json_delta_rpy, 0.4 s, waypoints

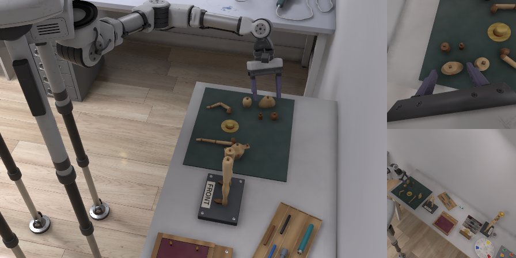R 811 -48 40, -3 -59 -81, -100 5 0, 71. Base. Camera 342 -1086 1098, 14 66 -74, 98 -21 -1

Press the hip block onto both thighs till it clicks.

{"arm": {"position": {"x": -0.5, "y": -9.5, "z": -16.7}, "rotation": {"roll": 0.0, "pitch": 0.0, "yaw": 0.1}}, "base": {"forward": -0.1, "left": 0.0, "turn_left": 0.0}}
